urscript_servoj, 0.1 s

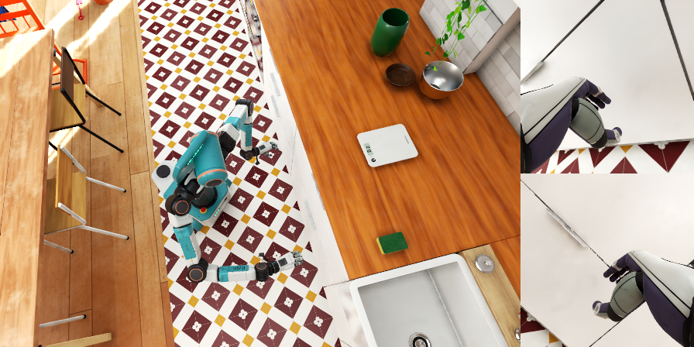R joints 71 39 -55 84 101 -26 -52, 741 -74 357, 36 42 -83, 45 70 55, 50, tips 15 15 122, 21 80 123, 4 80 123, -13 81 120, -28 82 106. L joints -16 67 -38 111 -42 -91 159, 272 499 177, 38 37 -85, -32 -80 -50, 50, tips 15 -15 122, 21 -80 123, 4 -80 123, -12 -80 120, -28 -82 106. Torso joints 17. Camera 762 -306 2014, -24 31 -92, 85 52 -5
servoj([1.2372, 0.6888, -0.9536, 1.4742, 1.7582, -0.4543, -0.9116]) # right
rq_move(118) # right
set_thumb([0.015, 0.015, 0.122]) # right
set_index([0.021, 0.080, 0.123]) # right
set_middle([0.004, 0.080, 0.123]) # right
set_ring([-0.013, 0.081, 0.120]) # right
set_little([-0.028, 0.082, 0.106]) # right
servoj([-0.2722, 1.1657, -0.6632, 1.9459, -0.7332, -1.5819, 2.7777]) # left
rq_move(118) # left
set_thumb([0.015, -0.015, 0.122]) # left
set_index([0.021, -0.080, 0.123]) # left
set_middle([0.004, -0.080, 0.123]) # left
set_ring([-0.012, -0.080, 0.120]) # left
set_little([-0.028, -0.082, 0.106]) # left
set_torso([0.017])

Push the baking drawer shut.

halt
